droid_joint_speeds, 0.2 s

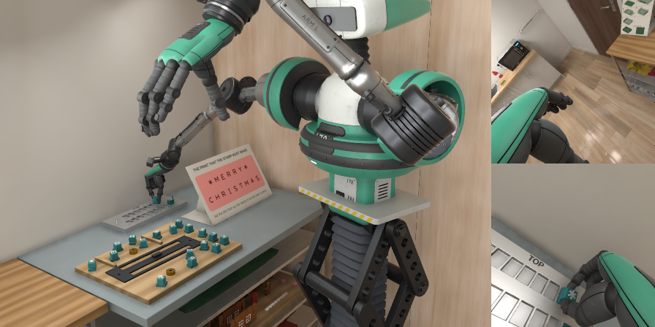R joints -14 86 -43 48 100 -14 42, 190 -835 47, 0 0 -100, 33 -94 0, 5, tips 16 32 124, 17 60 125, 7 45 62, -10 43 56, -22 42 51. L joints 98 38 -51 75 62 -103 26, 562 248 575, 0 0 -100, -100 0 0, 96, tips 15 12 123, 21 -106 124, 4 -106 125, -13 -107 122, -28 -104 102. Torso joints 423. Base. Camera 875 902 728, -51 -81 -29, -84 54 -3

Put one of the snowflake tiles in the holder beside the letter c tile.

[0.06, -0.10, 0.06, -0.12, 0.02, -0.04, -0.16, 1.00, 0.005, 0.004, -0.002, 0.000, 0.000, 0.000, 0.000, 0.000, 0.000, 0.000, 0.000, 0.000, 0.000, 0.000, 0.000, 0.00, 0.00, 0.00, -0.01, 0.00, 0.00, 0.00, 0.00, 0.000, 0.000, 0.000, 0.000, 0.000, 0.000, 0.000, 0.000, 0.000, 0.000, 0.000, 0.000, 0.000, 0.000, 0.000, 0.000, 0.000, 0.000, 0.00]
